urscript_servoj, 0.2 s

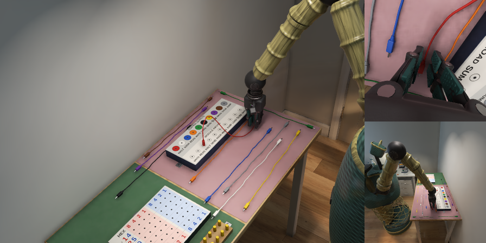R joints 151 21 -9 123 -36 -28 110, 587 -407 32, 0 -5 -100, 99 -11 1, 20. Torso joints 520. Base. Camera 189 974 1270, 37 -67 -65, -90 -42 -9
servoj([2.6390, 0.3619, -0.1625, 2.1408, -0.6229, -0.4925, 1.9122])
rq_move(210)
set_torso([0.520])
set_base([0.000, 0.000, 0.0000])

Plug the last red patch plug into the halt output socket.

servoj([2.6292, 0.3610, -0.1648, 2.1417, -0.6242, -0.4819, 1.9117])
set_base([0.000, 0.000, 0.0002])
